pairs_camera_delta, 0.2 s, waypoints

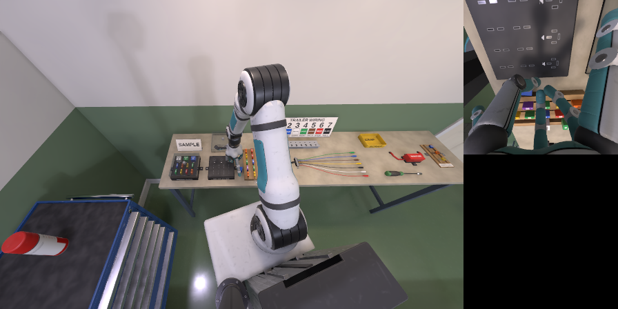R 13 32 962, 0 58 81, 83 -45 32, 11, tips 0 -13 147, 113 -36 129, 8 11 146, -8 11 147, -113 -36 129. Base. Camera 1723, 0 -58 -81

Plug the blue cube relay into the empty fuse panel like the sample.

position x=+12 y=+10 z=-3 rotation rx=+0.0 ry=-8.0 rz=-11.2 grip=+1 thumb thumb_x=+0 thumb_y=+0 thumb_z=+0 index index_x=+0 index_y=-1 index_z=+0 middle middle_x=+0 middle_y=+0 middle_z=+0 ring ring_x=+0 ring_y=+0 ring_z=+0 little little_x=+0 little_y=-1 little_z=+0
